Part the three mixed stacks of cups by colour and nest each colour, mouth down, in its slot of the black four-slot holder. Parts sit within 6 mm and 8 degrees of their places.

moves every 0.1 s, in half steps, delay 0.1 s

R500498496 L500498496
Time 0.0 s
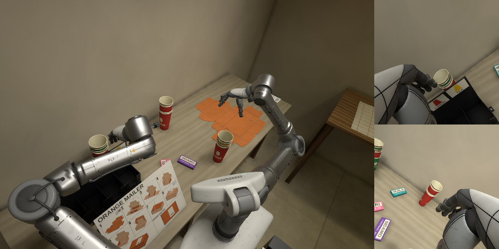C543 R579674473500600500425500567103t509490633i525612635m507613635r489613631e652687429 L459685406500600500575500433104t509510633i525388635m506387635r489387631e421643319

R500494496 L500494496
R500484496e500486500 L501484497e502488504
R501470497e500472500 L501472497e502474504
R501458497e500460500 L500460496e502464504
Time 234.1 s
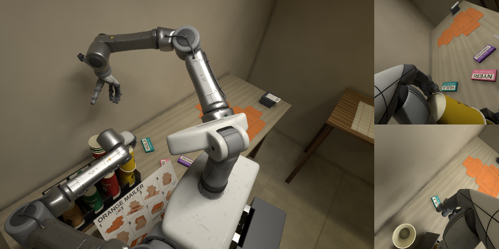C543 R425661451471590467548543576103t509490633i525612635m506612636r489613632e513585452 L454713424487598512458505410049t513482634i526418636m508417635r489455562e412671316

L481534511t497493499
L491552504499500498500t497493499
L497564499t497493499
L501568497t497493499
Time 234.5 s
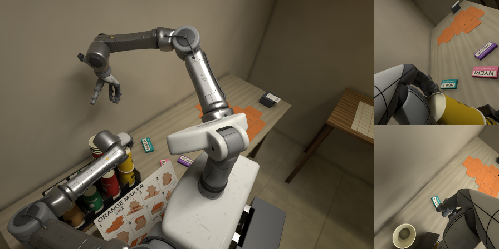C543 R425661451471590467548543576103t509490633i525612635m506612636r489613632e513585452 L451722427489599511458505410049t513482634i526418636m508417635r489455562e414676316

L501570497t497493499
L501570497t497493499
L501568497t497493499e516534497
L502568495t497493499e516534497
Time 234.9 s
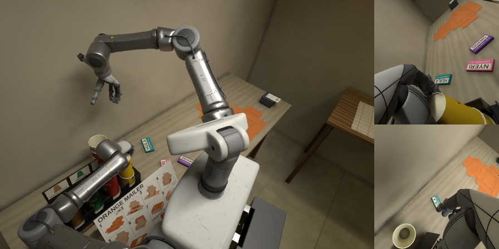C543 R425661451471590467548543576103t509490633i525612635m506612636r489613632e513585452 L451735427489599511458506410049t513483634i526418636m508417635r489455562e417683315

L500554496t498491499e514528498
L500540496t498490499e513522499
L501524497t498489499e509512500
L501514497t499489499e505506502
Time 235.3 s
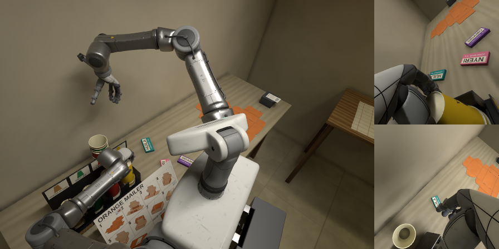C543 R425661451471590467548543576103t509490633i525612635m506612636r489613632e513586452 L451747427489599511458506410055t513486634i526416636m508415635r489455562e420689315

Lt499489499
Lt499488499m499505499
Lt499488499
Lt499488499
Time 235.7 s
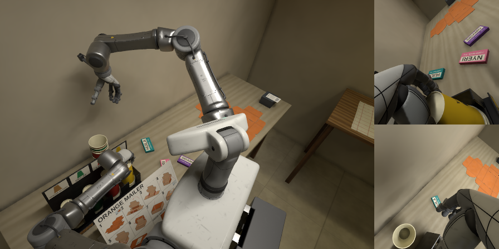C543 R425661451471590467548543576103t509490633i525612635m506612636r489613632e513586452 L451749427489599511458505410056t512487634i526416636m507414635r489455562e421690315

Lt499490499i499504499m500504499
L501500497t500496500i500502500m500501500
Lt500501500i500500501m501500500
L503500497i500499500m500499500
Lt500501500
